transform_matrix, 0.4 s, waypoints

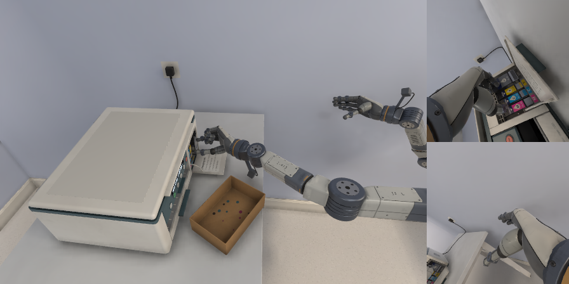R 505 -21 869, 62 77 -19, 78 -62 2, 96, tips 15 -12 123, 21 106 124, 4 106 125, -13 107 122, -28 104 102. L 698 515 854, 60 79 -14, -79 61 0, 30, tips 15 -15 125, 15 -77 126, 6 -44 75, -10 -40 66, -21 -39 59. Camera 102 839 1448, 64 -41 -65, -59 -81 -7
right matrix: 0.101 0.782 0.616 0.505 0.160 -0.623 0.765 -0.021 0.982 0.021 -0.188 0.869; gripper: 0.096; thumb: 0.015 -0.012 0.123; index: 0.021 0.106 0.124; middle: 0.004 0.106 0.125; ring: -0.013 0.107 0.122; little: -0.028 0.104 0.102
left matrix: -0.089 -0.793 0.602 0.698 -0.110 0.609 0.786 0.515 -0.990 0.004 -0.142 0.854; gripper: 0.030; thumb: 0.015 -0.015 0.125; index: 0.015 -0.077 0.126; middle: 0.006 -0.044 0.075; ring: -0.010 -0.040 0.066; little: -0.021 -0.039 0.059

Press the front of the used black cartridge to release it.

right matrix: 0.102 0.781 0.616 0.505 0.159 -0.624 0.765 -0.021 0.982 0.020 -0.188 0.868
left matrix: -0.100 -0.703 0.704 0.720 -0.098 0.711 0.696 0.487 -0.990 0.001 -0.139 0.858; gripper: 0.020; thumb: 0.015 -0.023 0.124; index: 0.016 -0.068 0.125; little: -0.021 -0.039 0.060
